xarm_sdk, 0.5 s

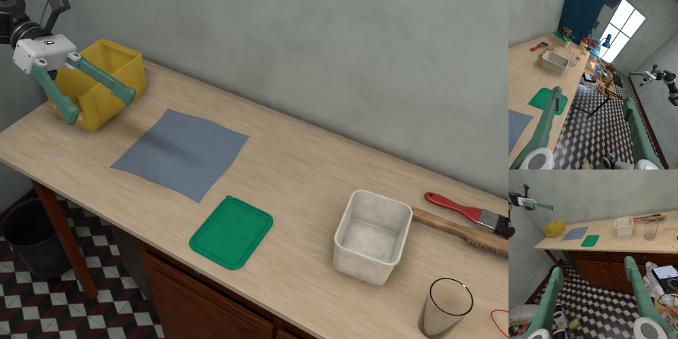R 518 -241 272, 29 88 -38, 93 -36 -12, 124. L 448 368 350, 60 -72 -34, -63 -69 36, 124. Camera 539 -327 874, 18 67 -72, 97 -24 1
right.set_servo_cartesian([517.7, -241.4, 271.8, -163.0, -66.6, 53.2])
right.set_gripper_position(850)
left.set_servo_cartesian([447.9, 367.8, 350.3, 134.1, -60.3, -0.6])
left.set_gripper_position(850)

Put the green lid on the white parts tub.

left.set_servo_cartesian([484.3, 357.1, 303.6, 137.2, -57.6, 1.9])
left.set_gripper_position(508)
